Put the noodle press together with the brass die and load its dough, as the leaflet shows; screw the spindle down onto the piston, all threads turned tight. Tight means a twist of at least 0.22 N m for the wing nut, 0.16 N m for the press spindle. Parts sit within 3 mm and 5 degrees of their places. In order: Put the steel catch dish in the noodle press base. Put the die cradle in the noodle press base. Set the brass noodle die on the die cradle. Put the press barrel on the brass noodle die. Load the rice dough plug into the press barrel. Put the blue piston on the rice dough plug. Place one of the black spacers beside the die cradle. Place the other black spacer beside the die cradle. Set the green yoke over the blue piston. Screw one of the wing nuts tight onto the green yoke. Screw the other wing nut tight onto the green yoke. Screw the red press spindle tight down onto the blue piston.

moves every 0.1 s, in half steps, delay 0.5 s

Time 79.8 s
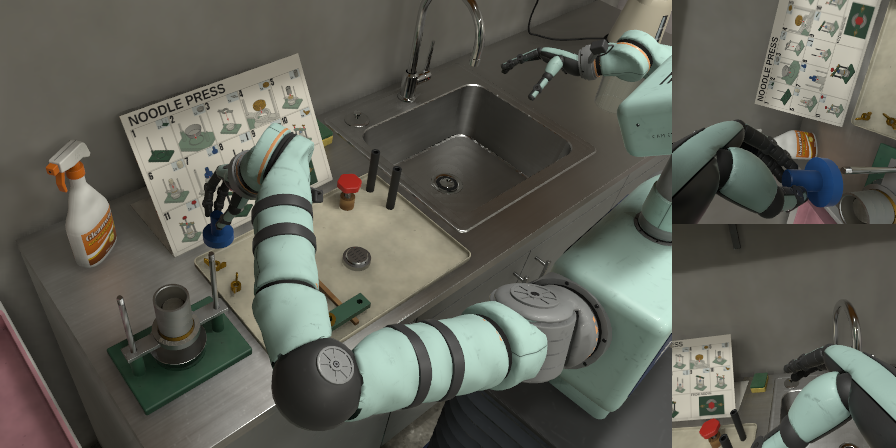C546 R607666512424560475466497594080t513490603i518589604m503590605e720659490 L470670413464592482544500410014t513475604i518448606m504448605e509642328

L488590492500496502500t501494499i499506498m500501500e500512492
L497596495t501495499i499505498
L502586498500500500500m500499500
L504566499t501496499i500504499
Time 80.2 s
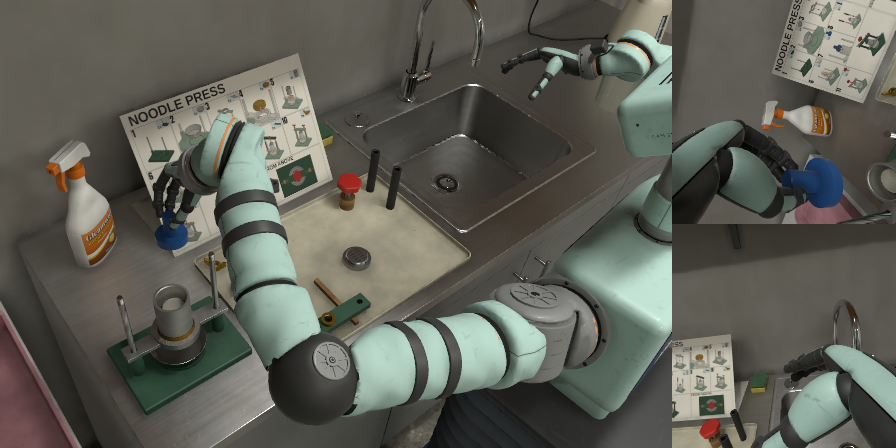C546 R607666512424560475466497594080t513490603i518589604m503590605e720659490 L456667407466592478554500416014t513475605i518448606m504448605e509642330

L502542500
L502526500t501494499i500505499
L504514499i500506498m500501500
Lt501493498
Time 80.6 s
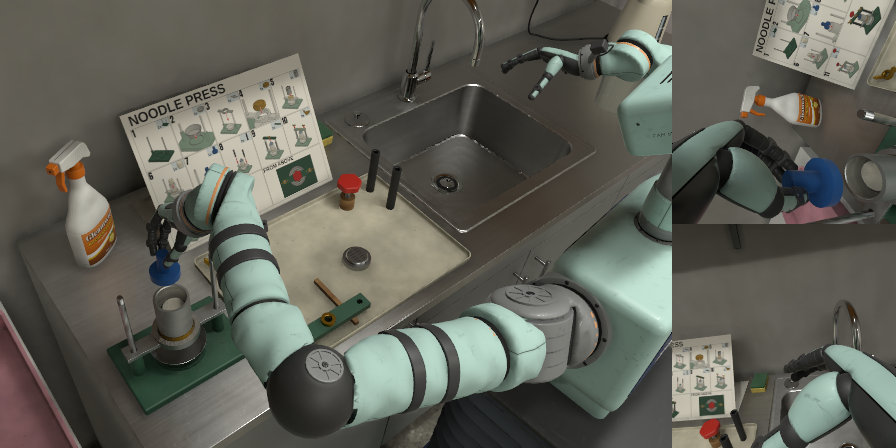C546 R607666512424560475466497594080t513490603i518589604m503590605e720659490 L453687406467591477556500417015t513476605i517448606m504449605e509645328

Lt501494498
Lt500495499i499505499
hold
L500500500t501492498i499507498
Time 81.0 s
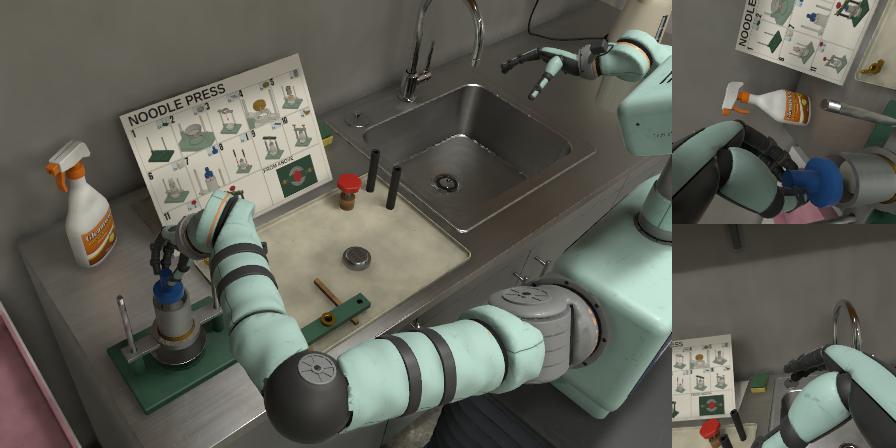C546 R607666512424560475466497594080t513490603i518589604m503590605e720659490 L453697406467592477556500417015t513476605i518448606m504448605e508648328

L500506500t501492498
L502508500t501494498i500505498
L502506500t501495499
L502506500t501496499i500504499
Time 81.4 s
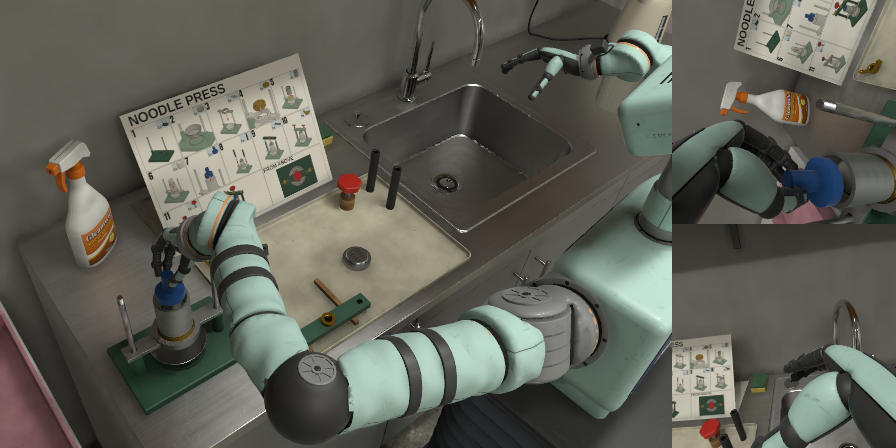C546 R607666512424560475466497594080t513490603i518589604m503590605e720659490 L453697406467592477556500417015t513476605i518448606m504448605e508649328

L502508500t501493499i500506499
L502510498t501491498i500507498
L502514498m500501500
L502516498t501493498i499506498
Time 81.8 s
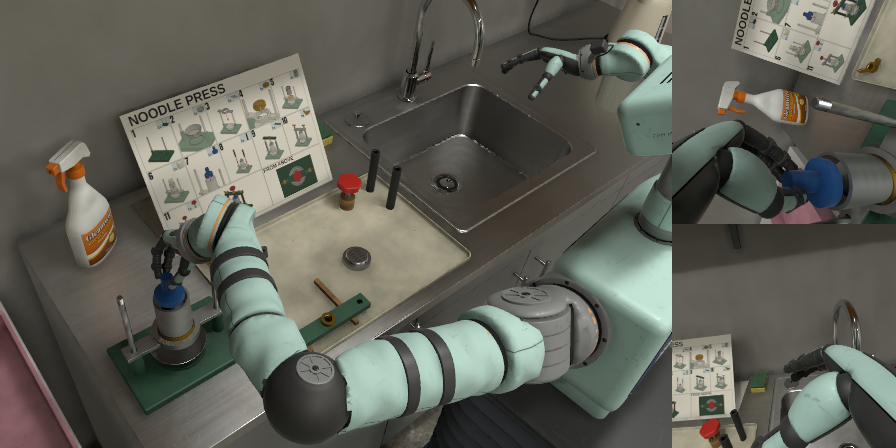C546 R607666512424560475466497594080t513490603i518589604m503590605e720659490 L453699406467592477556500417015t513476605i518448606m504448605e507650328

L502516500t501495499
L502510500t501496499i499505499
L502502498t501496499i500504499m499500500
Lt501497499
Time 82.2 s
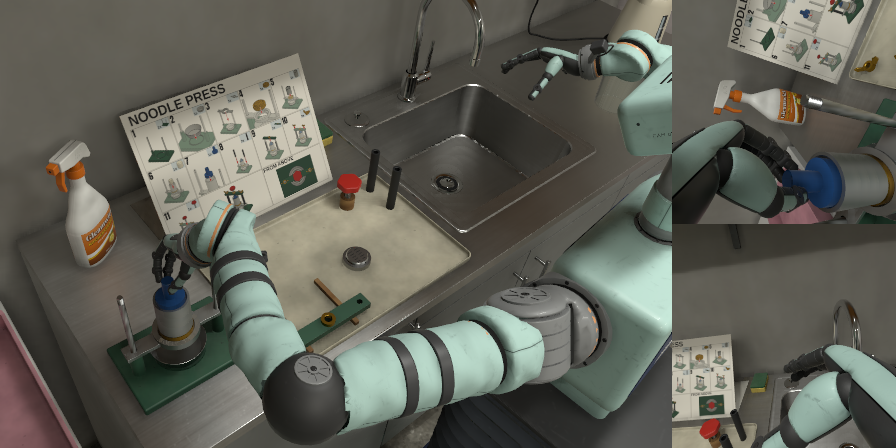C546 R607666512424560475466497594080t513490603i518589604m503590605e720659490 L453702406467592477556500417015t513475605i518448606m504448605e507650329

Lt500497499m500499500
Li500503499
Lt500498500i500502500
Lt500499500i500499500m500501500
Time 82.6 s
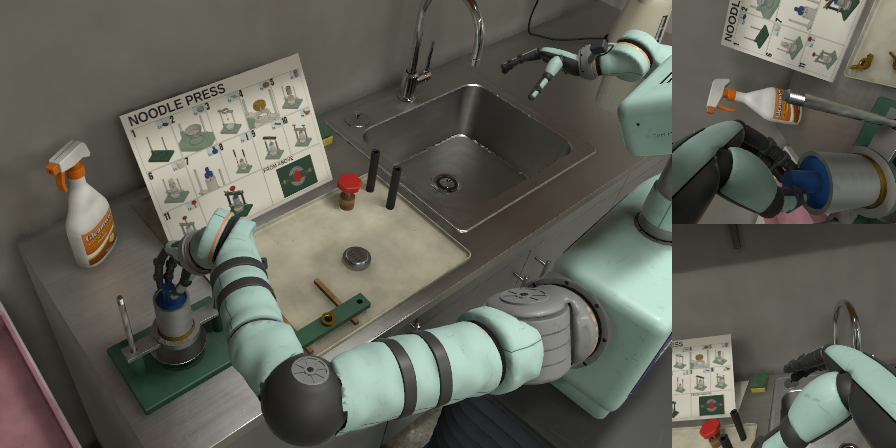C546 R607666512424560475466497594080t513490603i518589604m503590605e720659490 L453705406467592477556500417015t513476605i517448606m504448605e507652329

L502494500t500501500m499500500
Lt500502500i500498500m499498500
L502484500t500503500i500498500m500497500
L502464500t500503500i500497500m500496500
